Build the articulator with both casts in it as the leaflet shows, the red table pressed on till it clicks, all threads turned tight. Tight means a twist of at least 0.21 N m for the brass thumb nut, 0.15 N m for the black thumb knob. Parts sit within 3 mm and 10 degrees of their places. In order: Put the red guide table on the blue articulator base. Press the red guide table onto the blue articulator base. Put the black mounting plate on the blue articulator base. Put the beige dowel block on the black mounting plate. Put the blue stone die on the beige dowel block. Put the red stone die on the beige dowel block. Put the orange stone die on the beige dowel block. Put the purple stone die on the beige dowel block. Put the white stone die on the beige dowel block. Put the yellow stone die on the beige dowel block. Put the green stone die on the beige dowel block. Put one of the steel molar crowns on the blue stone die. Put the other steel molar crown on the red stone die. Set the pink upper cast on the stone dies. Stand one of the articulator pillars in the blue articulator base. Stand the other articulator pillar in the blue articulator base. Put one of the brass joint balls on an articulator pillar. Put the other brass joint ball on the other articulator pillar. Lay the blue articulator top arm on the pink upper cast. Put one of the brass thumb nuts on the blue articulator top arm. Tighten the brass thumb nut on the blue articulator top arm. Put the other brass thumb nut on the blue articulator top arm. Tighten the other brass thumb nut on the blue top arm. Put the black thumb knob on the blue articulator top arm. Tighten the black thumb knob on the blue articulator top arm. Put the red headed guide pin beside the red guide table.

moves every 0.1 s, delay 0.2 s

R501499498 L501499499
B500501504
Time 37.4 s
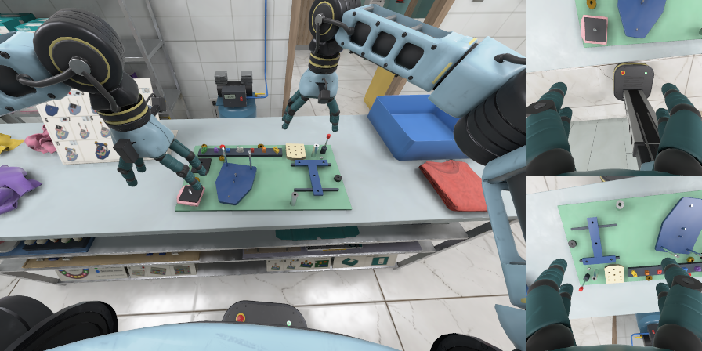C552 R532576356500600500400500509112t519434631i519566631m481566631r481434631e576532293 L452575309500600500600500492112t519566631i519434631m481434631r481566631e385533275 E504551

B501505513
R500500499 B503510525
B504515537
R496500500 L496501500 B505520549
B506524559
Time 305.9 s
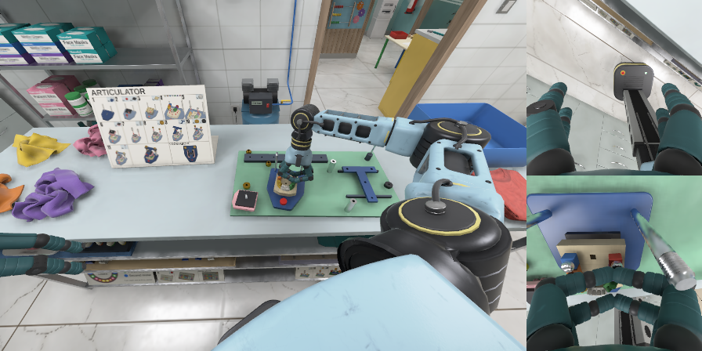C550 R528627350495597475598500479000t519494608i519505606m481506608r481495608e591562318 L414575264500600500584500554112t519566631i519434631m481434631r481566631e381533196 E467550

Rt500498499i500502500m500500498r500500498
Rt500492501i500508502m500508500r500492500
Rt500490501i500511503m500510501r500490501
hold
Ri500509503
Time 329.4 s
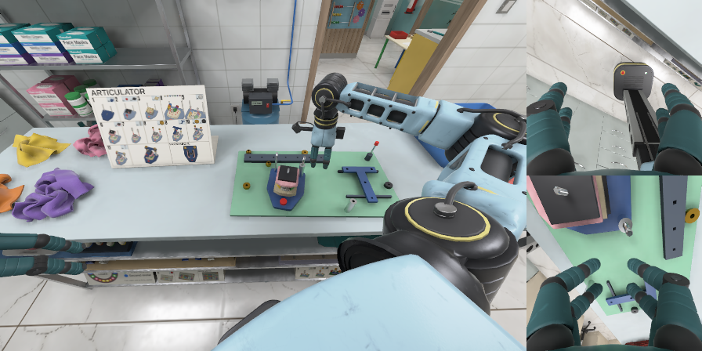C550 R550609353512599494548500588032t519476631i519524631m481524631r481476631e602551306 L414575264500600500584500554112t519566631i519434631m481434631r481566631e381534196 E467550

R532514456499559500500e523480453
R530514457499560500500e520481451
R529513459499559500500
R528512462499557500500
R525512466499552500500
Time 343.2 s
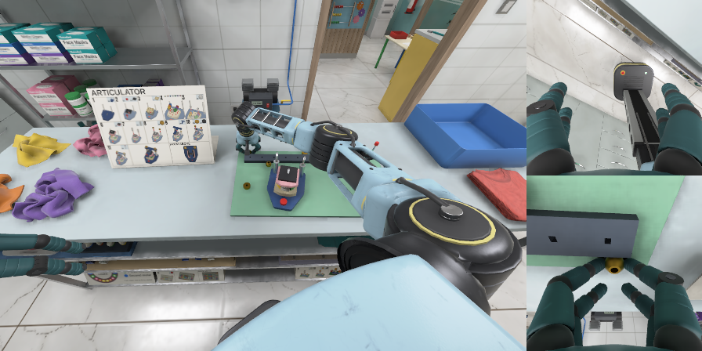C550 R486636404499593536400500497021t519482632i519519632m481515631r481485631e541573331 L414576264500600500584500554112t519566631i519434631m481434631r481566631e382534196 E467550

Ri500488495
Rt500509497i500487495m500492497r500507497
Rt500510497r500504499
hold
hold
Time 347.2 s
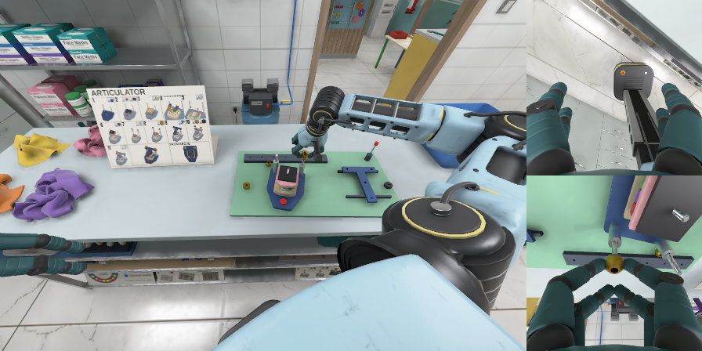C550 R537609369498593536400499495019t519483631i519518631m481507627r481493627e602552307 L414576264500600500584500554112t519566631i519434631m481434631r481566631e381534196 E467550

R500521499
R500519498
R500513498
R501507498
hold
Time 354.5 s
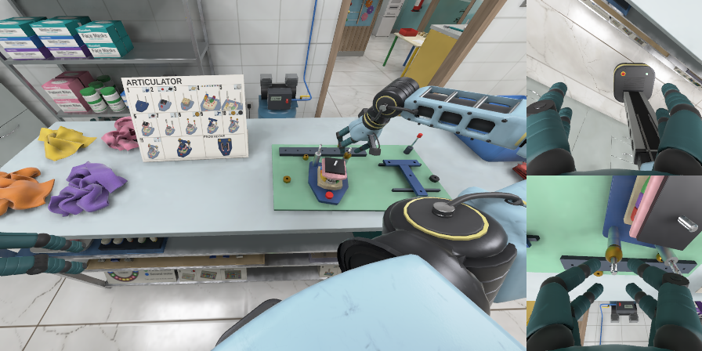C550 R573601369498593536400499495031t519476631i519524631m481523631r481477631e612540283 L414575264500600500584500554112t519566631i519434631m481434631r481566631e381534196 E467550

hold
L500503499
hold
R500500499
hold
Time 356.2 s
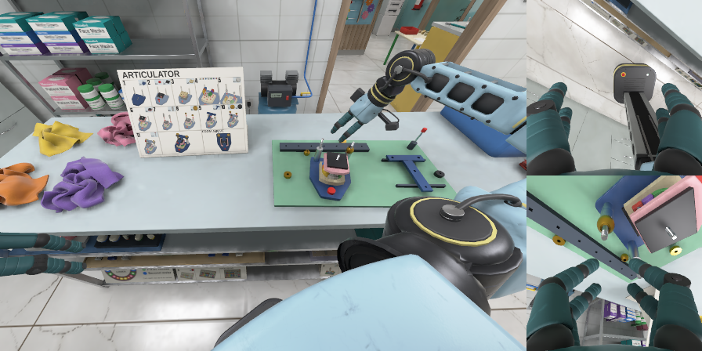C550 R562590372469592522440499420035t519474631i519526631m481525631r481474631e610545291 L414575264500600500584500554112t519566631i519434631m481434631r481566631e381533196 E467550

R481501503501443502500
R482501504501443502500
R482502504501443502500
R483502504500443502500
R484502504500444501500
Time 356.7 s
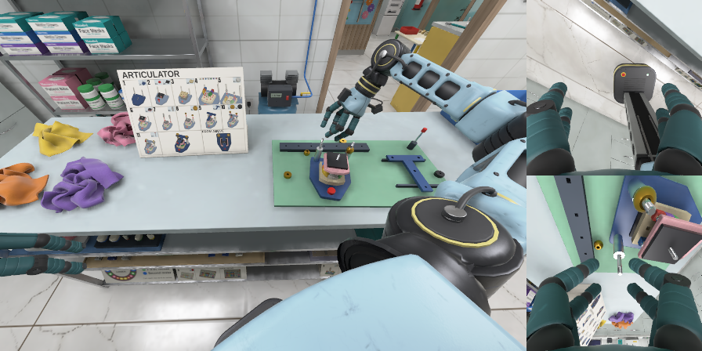C550 R554591373460591491521499402035t519474631i519526631m481525631r481474631e600552309 L414575264500600500584500554112t519566631i519434631m481434631r481566631e381533196 E467550

R485501504499445501500
R485502504499447501500e454498534 Le500500500
R485502505499447500500e454481529 Le500500500
R487502506500447500500e454471525
R490509508500450499500e456477519
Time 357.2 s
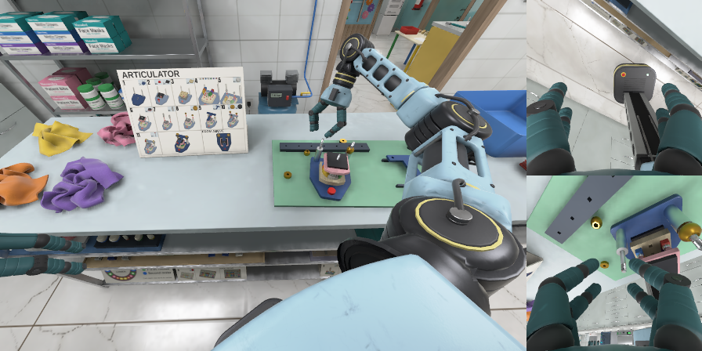C550 R548593375477589461586500449035t519474631i519526631m481525631r481474631e582554325 L414575264500600500584500554112t519566631i519434631m481434631r481566631e381533196 E467550

R492523507500455500500e462491515
R494538505500467500500
R497548503501481500500
R499545501
R500536499
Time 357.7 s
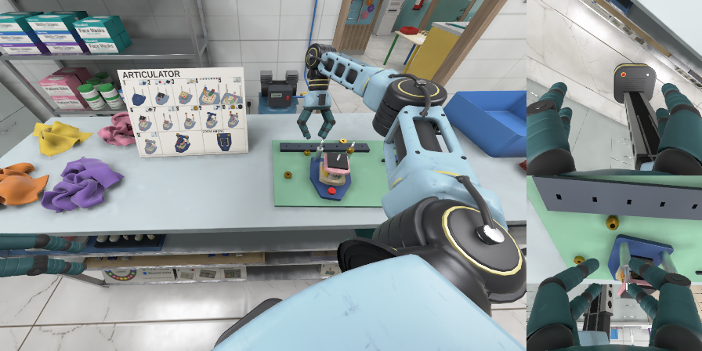C550 R544602378505589454599500512035t519474631i519526631m481525631r481474631e568551331 L414575264500600500584500554112t519566631i519434631m481434631r481566631e382533196 E467550

R500522498501500500500
hold
R500503499
hold
hold
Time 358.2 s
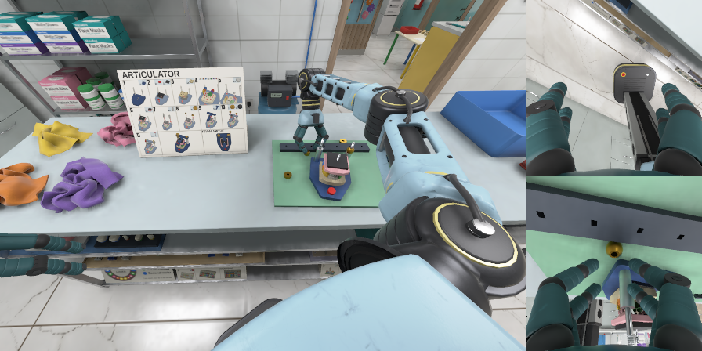C550 R544614378507589455599500516035t519474631i519526631m481525631r481474631e567554331 L414575264500600500584500554112t519566631i519434631m481434631r481566631e381533196 E467550

hold
R501505499
R501510499
R500515499
R500515499
R500510498
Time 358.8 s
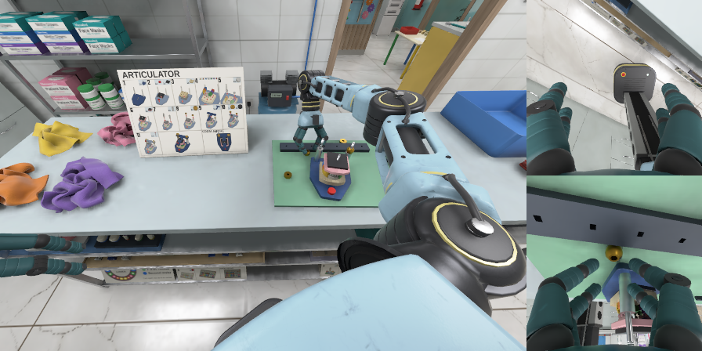C550 R544617378507589455599500516035t519474631i519526631m481525631r481474631e566555332 L414575264500600500584500554112t519566631i519434631m481434631r481566631e381533196 E467550

hold
R500501498
hold
hold
hold
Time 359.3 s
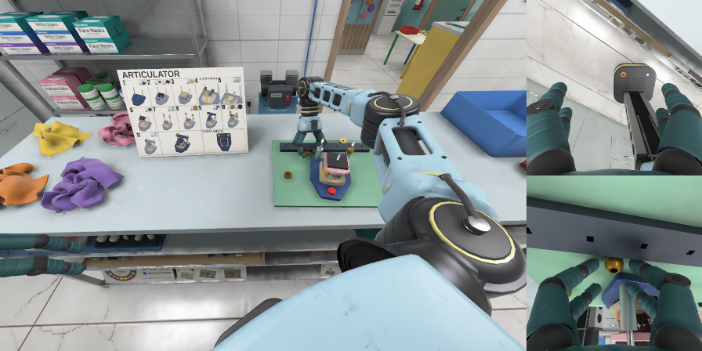C550 R544620378507589455599500516035t519474631i519526631m481525631r481474631e566557332 L414575264500600500584500554112t519566631i519434631m481434631r481566631e382533196 E467550

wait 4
Rt500511500i500488500m500489500r500511500
hold
Rt500511500i500489500m500489500r500511500
Rt500500499i500498499m500498499r500502499
R499499498t500502498i500493496m500496497r500504497
R500499498i500492496m500498498
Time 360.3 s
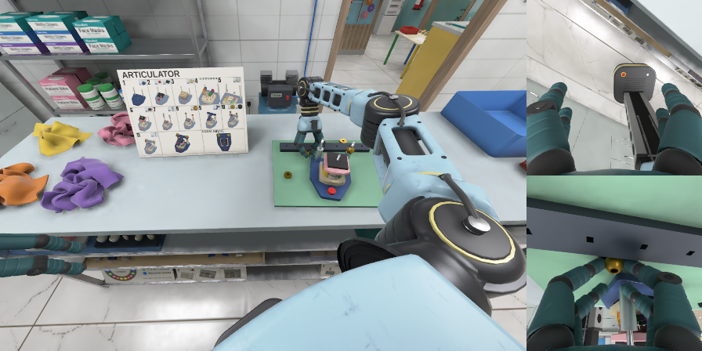C550 R544620378507589455599500516020t519483631i519518632m481515631r481485631e565557332 L414575264500600500584500554112t519566631i519434631m481434631r481566631e382533196 E467550

Rt500505499m500495499r500505499
Ri500495499m500498500r500502500
hold
hold
Rt500503499
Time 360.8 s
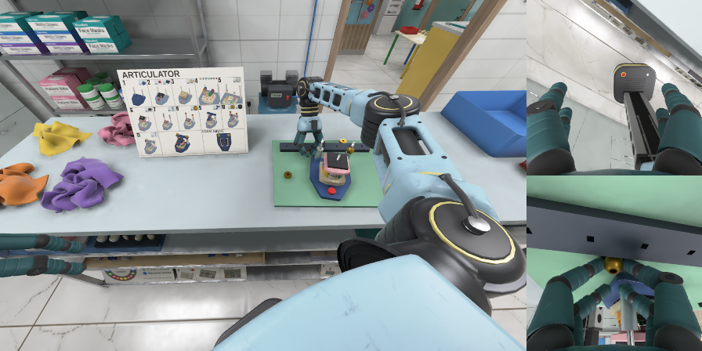C550 R544620378507589455599500516019t519482631i519517631m481512629r481488629e566557332 L414575264500600500584500554112t519566631i519434631m481434631r481566631e382533196 E467550

hold
R500498498
R500492498
R500484499
R500475499
R500470499
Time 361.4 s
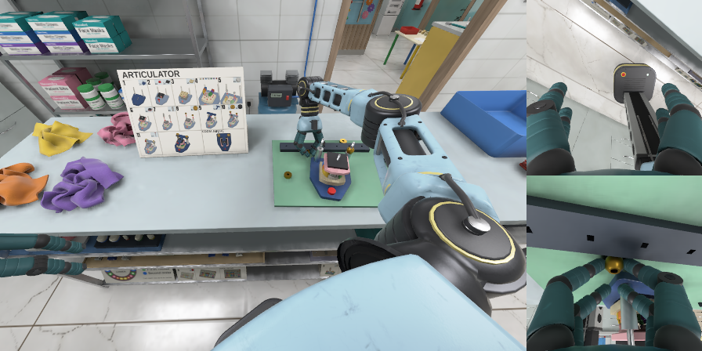C550 R544619378507589455599500516019t519482631i519518631m481512629r481488629e566556331 L414575264500600500584500554112t519566631i519434631m481434631r481566631e382533196 E467550

R500467498
R500466498
R500466498t500504499i500493498m500499500
R500466498
R500465498499501500500e495484501
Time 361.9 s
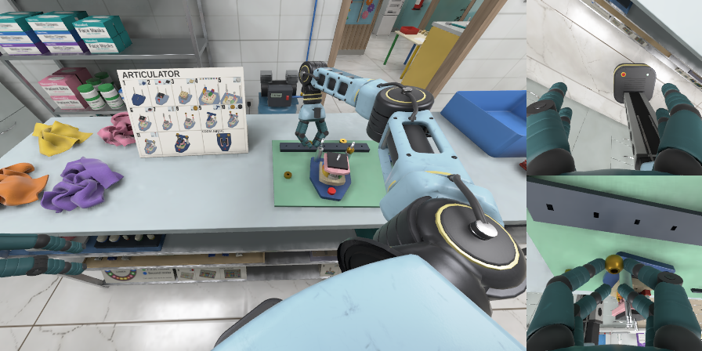C550 R544606378507589456599500516019t519482631i519518631m481512629r481488629e568551331 L414575264500600500584500554112t519566631i519434631m481434631r481566631e381533196 E467550

R500464497500504500500i500494498e498478499
R501463492500513500500m500501500e507476495
R502463485500524500500e521480490
R505472478500537500500i500493498m500500501e538490483
R506483474499546500500t500505499i500492498m500498500r500502500e548501477
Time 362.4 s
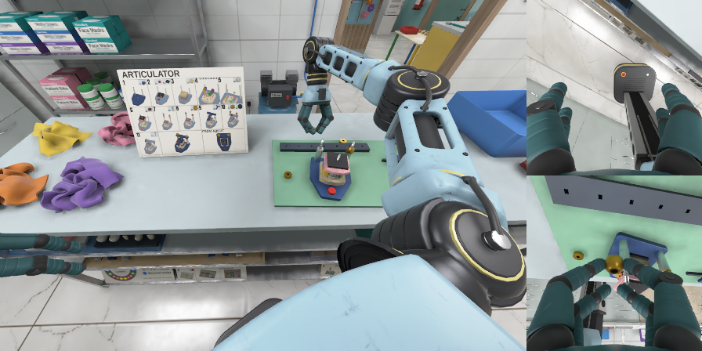C550 R544591377503589455600500507019t519483631i519517631m481512629r481488629e571542329 L414575264500600500584500554112t519566631i519434631m481434631r481566631e382533196 E467550

R506492473499549500500t500506498i500490497m500497499r500503499e552510471
R505496475499547501500i500489496m500496498r500504499e548514470
R503502481499536501500t500507498i500488496m500495498r500504499
R501507487499524501500t500508497i500486495m500495498r500505498
R500507493
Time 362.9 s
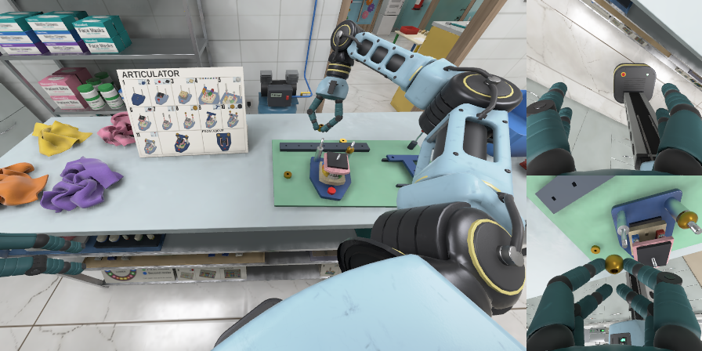C550 R545585367476590463584500445018t519483630i519517631m481509628r481491628e591545317 L414575264500600500584500554112t519566631i519434631m481434631r481566631e381533196 E467550

Rt500506498i500489496m500499500r500501500
R500500498500502500500t500503499i500493497m500504501r500496501
R500499498500501500500i500494498m500505502r500495502
hold
hold
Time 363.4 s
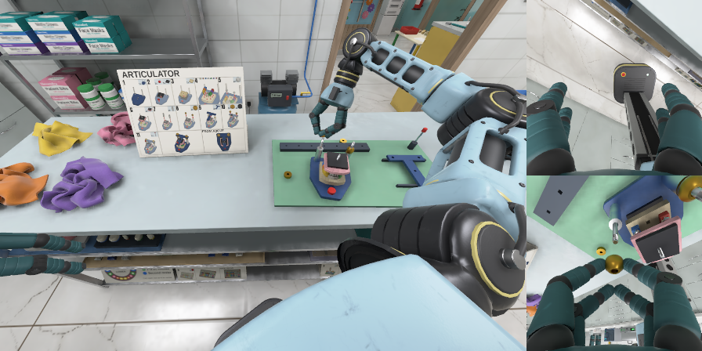C550 R545587365470589467574500433018t519483630i519517631m481508628r481492628e595547315 L414575264500600500584500554112t519566631i519434631m481434631r481566631e381533196 E467550

R504502502499500501500
R507505505499500502500
R508509506499500502500
R506510504
R503510502
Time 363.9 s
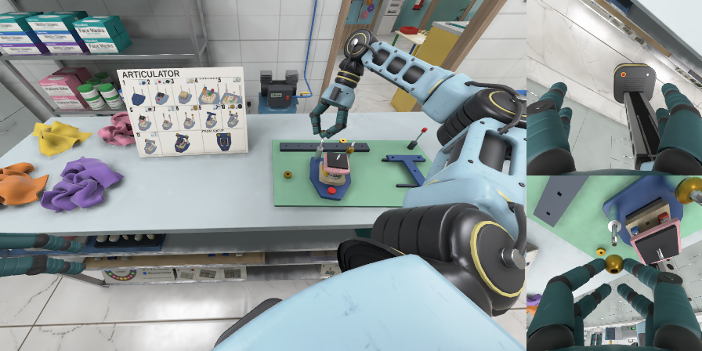C550 R547588366468588466574501433019t519483630i519517631m481511629r481488629e594547315 L414575264500600500584500554112t519566631i519434631m481434631r481566631e381533196 E467550

R501509500500500500500
R500506499
hold
hold
hold
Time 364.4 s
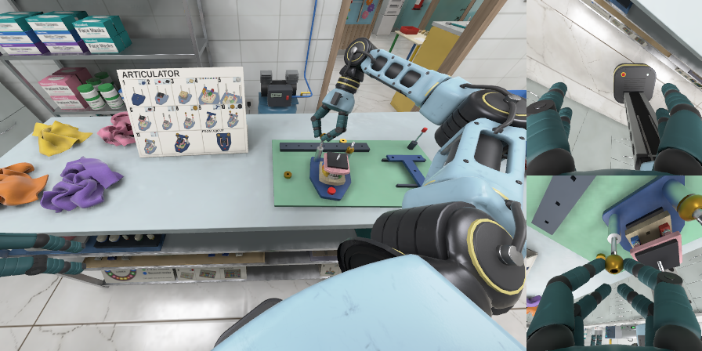C550 R548592368468588465574501433019t519483630i519517631m481512629r481488629e594548315 L414575264500600500584500554112t519566631i519434631m481434631r481566631e381533196 E467550

hold
R499504498
R500511498
R500518499
R500521499
R500519499
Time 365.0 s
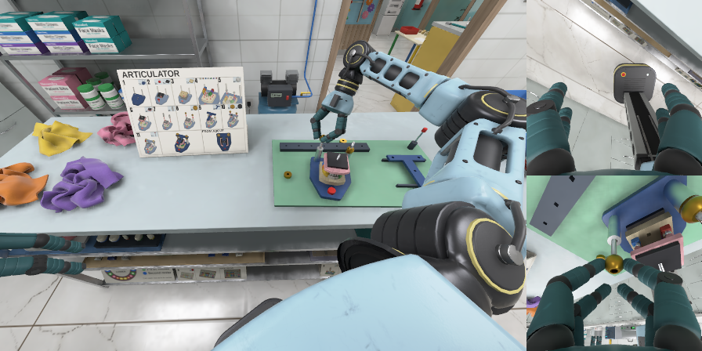C550 R548595367468588465574501433019t519483630i519517631m481512629r481488629e594548315 L414575264500600500584500554112t519566631i519434631m481434631r481566631e381533196 E467550

R500513499i500492497m500499499r500501499
R500507499t500505499i500491497m500498499r500502499
Rt500503499i500494498m500501500r500499500
hold
hold
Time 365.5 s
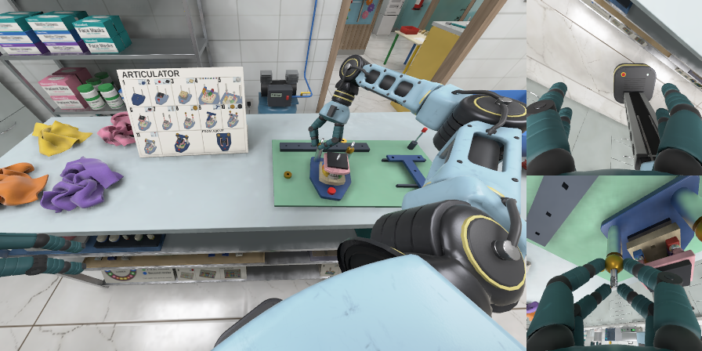C550 R548602368468588465574501433018t519483631i519517631m481511629r481489629e594549316 L414575264500600500584500554112t519566631i519434631m481434631r481566631e381533196 E467550

Rt500502500i500497499m500500501r500500501
Rt500501500i500499500m500499500r500501500
Rt500498500i500502500m500501500r500499500
Rt500496500i500504500m500504500r500496500
Rt500495500i500505500m500505500r500495500
Rt500497500m500505500r500495500
Rm500507501r500494501
Rt500499500m500506501r500494501
R500496498i500501500m500506501r500494501
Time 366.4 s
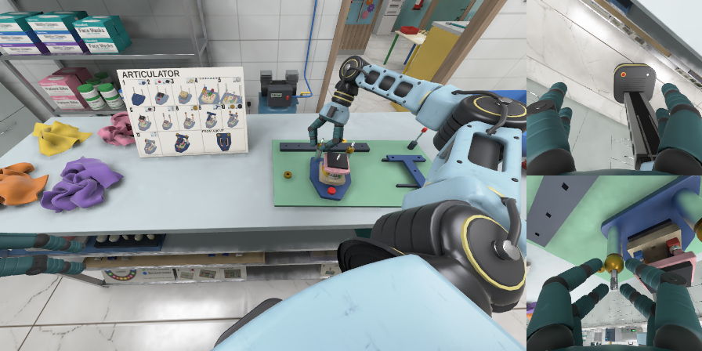C550 R548602368468588465574501433029t519477631i519522631m481516629r481484629e594549315 L414575264500600500584500554112t519566631i519434631m481434631r481566631e381533196 E467550

R500492498m500504501r500496501
R500488498
R500486499
R500488499r500499500
hold
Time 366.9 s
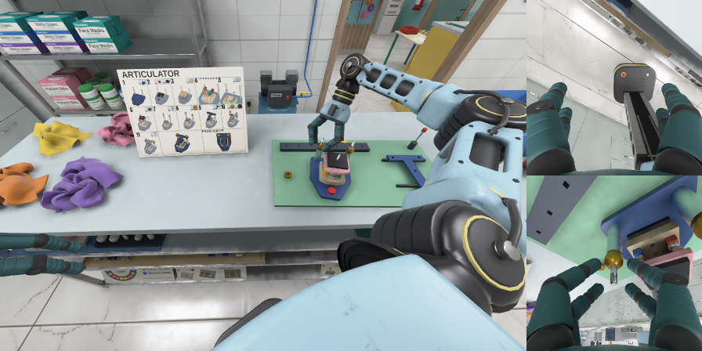C550 R548599367468588465574501433031t519477631i519523631m481523631r481477631e594549315 L414575264500600500584500554112t519566631i519434631m481434631r481566631e381533196 E467550

hold
hold
hold
R500491499t500494500i500506500m500507500r500494500
R502482498500499500500
R511471498501497499500
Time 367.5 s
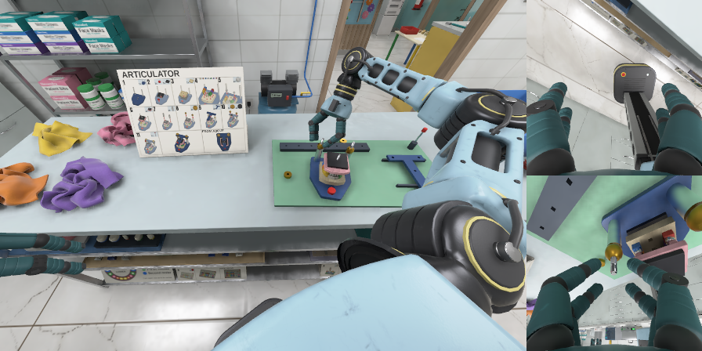C550 R548597368468588465574501433031t519477631i519524631m481523631r481477631e594549315 L414575264500600500584500554112t519566631i519434631m481434631r481566631e381533196 E467550

R524467496503494497500r500497500
R542477495506490495500
R557492494508486494500
R566504493509483493500
R570510493510482493500
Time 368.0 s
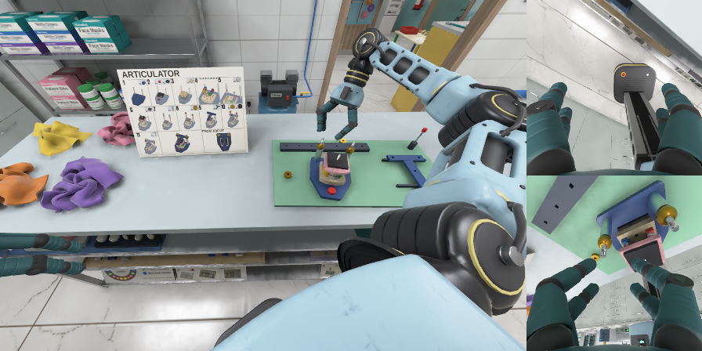C550 R558586367473591467579501439042t519471631i519529631m481530631r481471631e597549312 L414575264500600500584500554112t519566631i519434631m481434631r481566631e382533196 E467550

R572513493510482493500
R572513492511482494500
R572513492511482494500
R572513491511482494500e514519474
R573514491512482495500e514514474
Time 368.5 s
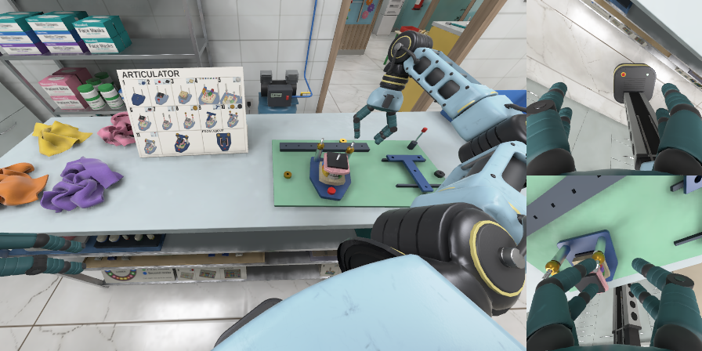C550 R588591364488597477592502461043t519471631i519529631m481530631r481470631e605555302 L414575264500600500584500554112t519566631i519434631m481434631r481566631e381533196 E467550

R572515492512482496500e513509472
R572517492512482496500e512504474
R568519492512483496500e510504476
R555529493510487497500e507508481
R540538495507491498500
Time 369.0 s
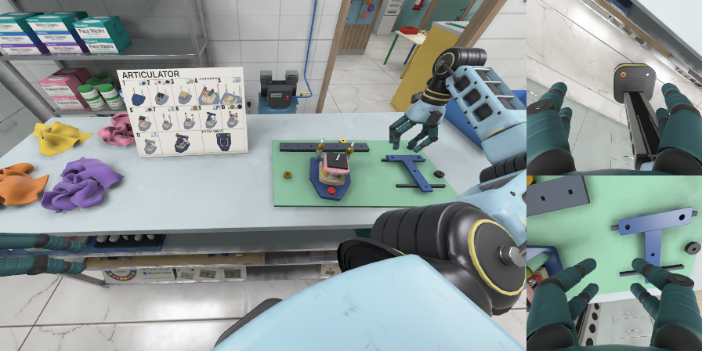C550 R619598362497600492599502487043t519471631i519529631m481530631r481470631e610559291 L414575264500600500584500554112t519566631i519434631m481434631r481566631e381533196 E467550

R523539497504494498500
R511532498
R503519498
hold
R500501498
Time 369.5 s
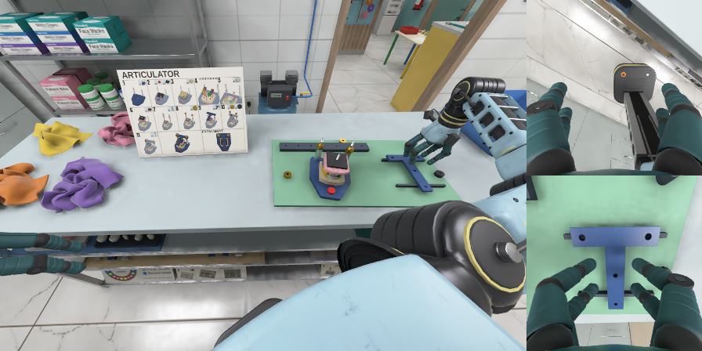C550 R632613360500600499600500498043t519471631i519529631m481530631r481470631e611561287 L414575264500600500584500554112t519566631i519434631m481434631r481566631e381533196 E467550

hold
hold
hold
R500505499
R500510499
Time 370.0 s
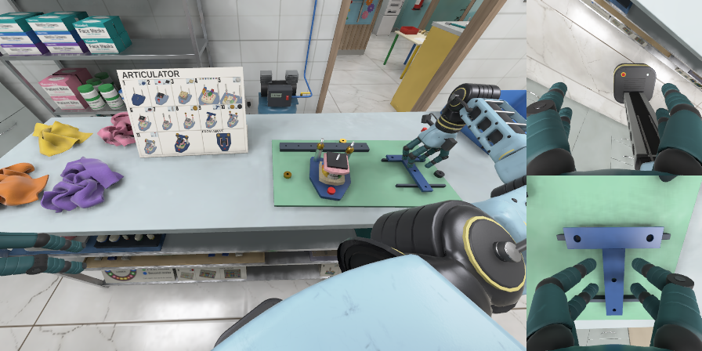C550 R632614360500600500600500498043t519471631i519529631m481530631r481470631e611562287 L414575264500600500584500554112t519566631i519434631m481434631r481566631e381533196 E467550

R500515499
R500515499
R499511499
hold
hold
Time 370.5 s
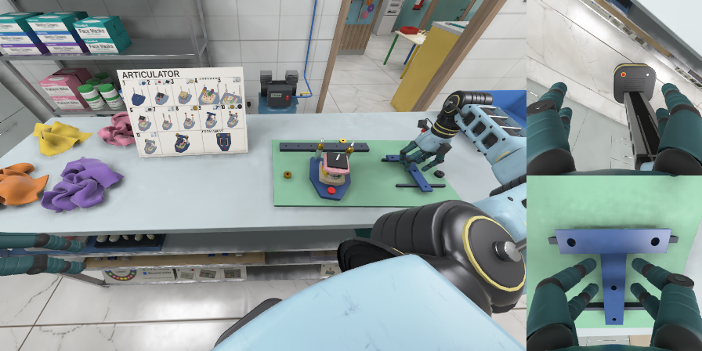C550 R632619361500600500600500498043t519471631i519529631m481530631r481470631e611562287 L414575264500600500584500554112t519566631i519434631m481434631r481566631e381533196 E467550

R500499498
hold
hold
Rt500511500i500488500m500488500r500512500
hold
Rt500511500m500489500r500511500
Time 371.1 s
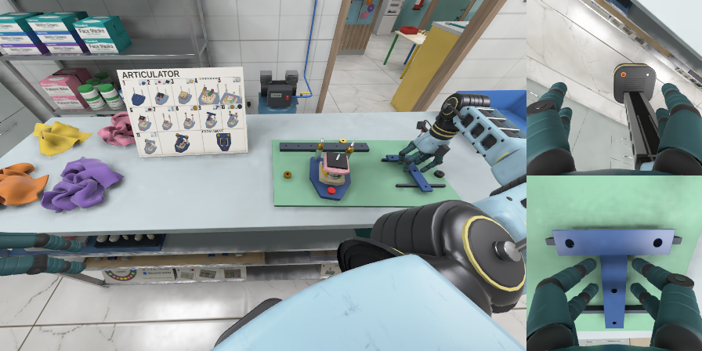C550 R632620360500600500600500498039t519472631i519528631m481528631r481472631e611562287 L414575264500600500584500554112t519566631i519434631m481434631r481566631e381533196 E467550

Rt500502499i500494498m500495498r500505498
Rt500508497i500484494m500486495r500514495
Rt500514494i500475489m500477490r500522490
Ri500477490
hold
hold
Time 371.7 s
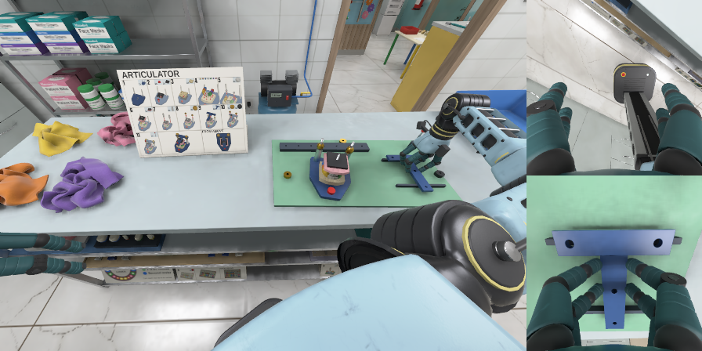C550 R632620360500600500600500498026t519479630i519521631m481521631r481479631e611562287 L414575264500600500584500554112t519566631i519434631m481434631r481566631e381533196 E467550

hold
hold
R499497499
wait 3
R500491499
R500483499
R500474498e500499500
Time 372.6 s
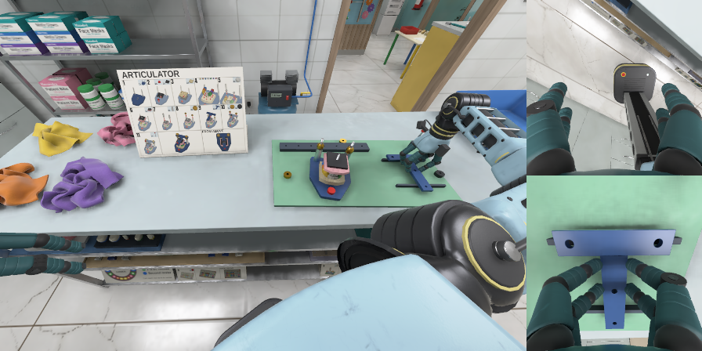C550 R632619360500600500600500498026t519479630i519521631m481521631r481479631e611562287 L413575264500600500584500554112t519566631i519434631m481434631r481566631e381533196 E467550

R499468498e500498502
R499465498e499499503
R499464499e499495505
R497463499e499494506
R492463498500501500500
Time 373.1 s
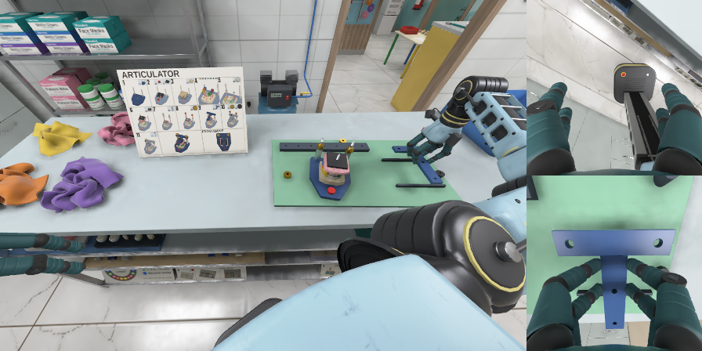C550 R632606360500600500600500498026t519479630i519521631m481521631r481479631e611561287 L413575264500600500584500554112t519566631i519434631m481434631r481566631e381533196 E467550

R478464498500502500500
R464468497500503500500e502490497
R448476496500504500500e504484492
R436485494499505500500e504482492
R429492494499505501500e502486496
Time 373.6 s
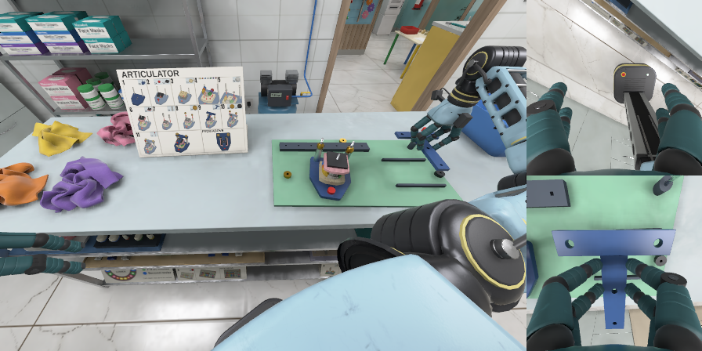C550 R622592360501600501600499495026t519479630i519521631m481521631r481479630e612557286 L413575264500600500584500554112t519566631i519434631m481434631r481566631e381533196 E467550

R426495494499505501500
R426496494499505501500
R426495494499505501500
R426495493500506502500
R427495493500506502500
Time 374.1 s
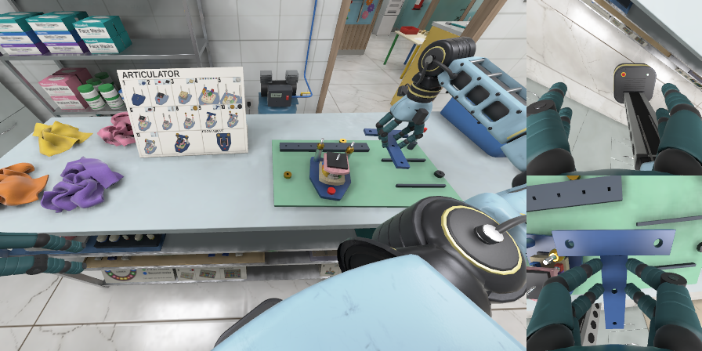C550 R591590359501600500599499487026t519479630i519521631m481521631r481479630e612553288 L414575264500600500584500554112t519566631i519434631m481434631r481566631e381533196 E467550

R430495493500505501500
R436496494499504501500
R452501495499503501500
R469506496
R485507497500501501500
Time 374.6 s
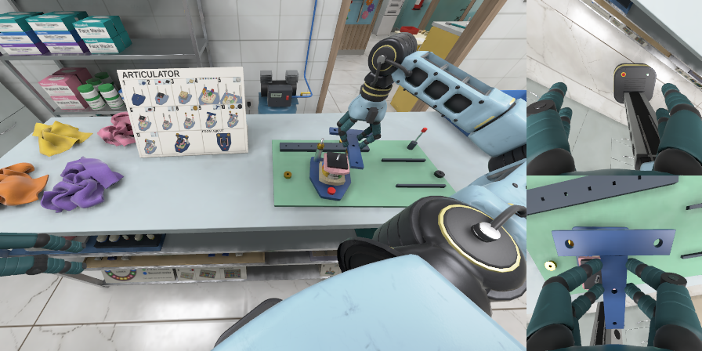C550 R563589357501600500598499480026t519479630i519521631m481521631r481479630e607552298 L414575264500600500584500554112t519566631i519434631m481434631r481566631e381533196 E467550

hold
hold
hold
hold
hold
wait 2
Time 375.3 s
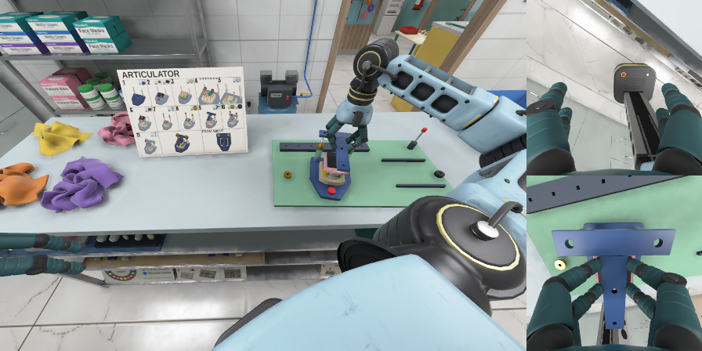C550 R559591357500600500598500479026t519479630i519521631m481521631r481479630e607552299 L414575264500600500584500554112t519566631i519434631m481434631r481566631e381533196 E467550

R500499499
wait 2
R500503498
R500508498
R500511498500501500500
R500510498
R500506498
hold
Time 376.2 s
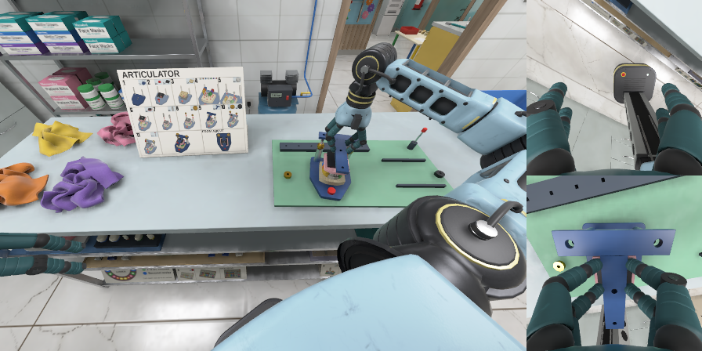C550 R560594357500600500598500479026t519479630i519521631m481521631r481479630e607552299 L414575264500600500584500554112t519566631i519434631m481434631r481566631e381533196 E467550

hold
hold
R500503499
R500507499
R500509499
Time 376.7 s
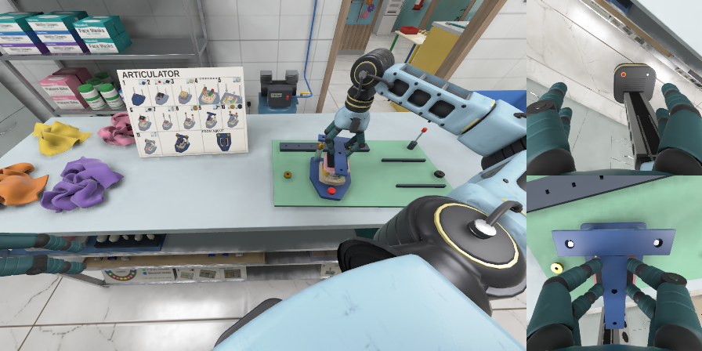C550 R560595357500600499598500478026t519479630i519521631m481521631r481479630e607552298 L414575264500600500584500554112t519566631i519434631m481434631r481566631e381533196 E467550

R500508499
hold
hold
hold
hold
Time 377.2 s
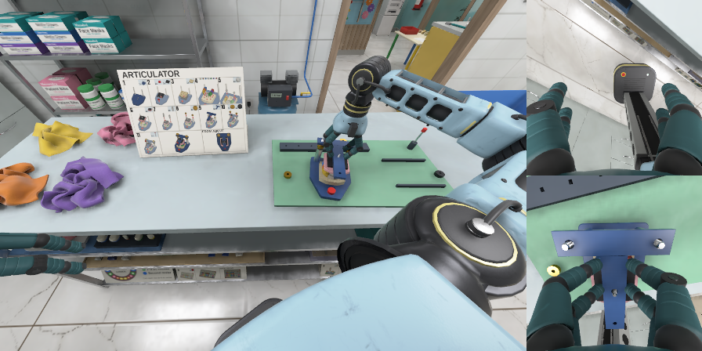C550 R560599357500600499598500479026t519479630i519521631m481521631r481479630e607552298 L414575264500600500584500554112t519566631i519434631m481434631r481566631e381533196 E467550

R500500499t500507498i500488496m500489496r500511496
Rt500499500i500499500m500501500r500501500
Rt500498500i500502500m500502500r500498500
Rt500496500i500504500m500504500r500496500
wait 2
Rt500498500i500503500m500502500r500498500
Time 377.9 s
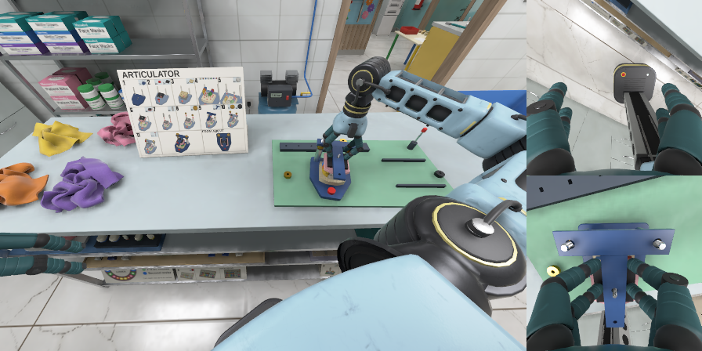C550 R560599357500600500598500478033t519476630i519524631m481525631r481476631e607552298 L414575264500600500584500554112t519566631i519434631m481434631r481566631e381533196 E467550

Ri500502500r500498500
R500497499
R500493499
R499490498t500499501
R500488498
R500490498
R500493499
